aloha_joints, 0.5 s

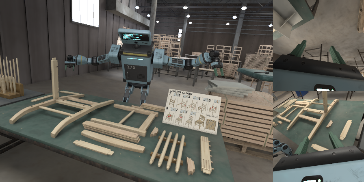R joints -16 58 75 53 121 -99 90, 221 -752 862, 75 44 -49, 51 -86 0, 68. L joints -31 71 97 74 71 -90 0, 271 840 988, 36 31 -88, -65 76 0, 80. Torso joints 333. Base. Camera 1948 366 1182, -95 -17 -26, -20 98 8
[-0.546, 1.245, 1.699, 1.287, 1.234, -1.571, 0.004, 0.73, -0.279, 1.016, 1.309, 0.923, 2.112, -1.720, 1.570, 0.62, 0.333, 0.000, 0.000, 0.000]

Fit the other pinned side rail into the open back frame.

[-0.547, 1.248, 1.696, 1.282, 1.235, -1.568, 0.003, 0.73, -0.280, 1.014, 1.310, 0.929, 2.111, -1.718, 1.574, 0.62, 0.333, 0.003, 0.049, -0.118]
